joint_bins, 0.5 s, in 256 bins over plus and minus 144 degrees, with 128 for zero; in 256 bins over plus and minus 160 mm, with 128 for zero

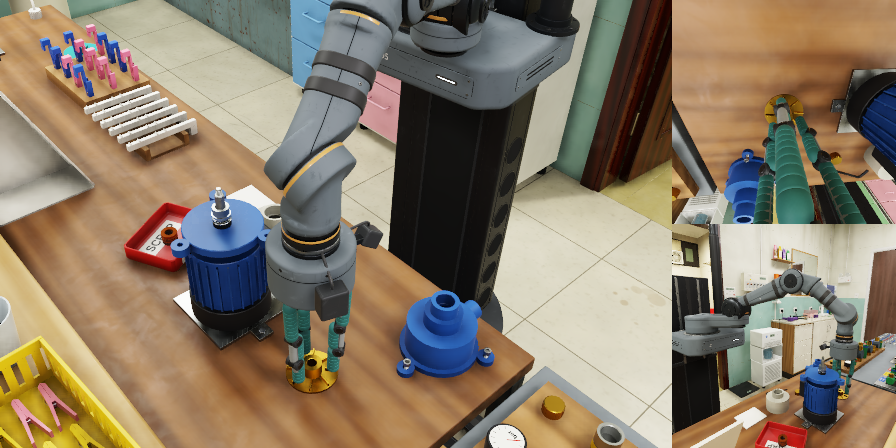R joints -42 25 60 70 -16 59 -33, 628 242 26, 1 0 -100, 56 -83 0, 38. Torso joints 750. Base. Camera 1048 639 732, -58 -50 -64, -66 75 1

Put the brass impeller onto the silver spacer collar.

128 128 128 128 128 128 128 35 128 128 128 128
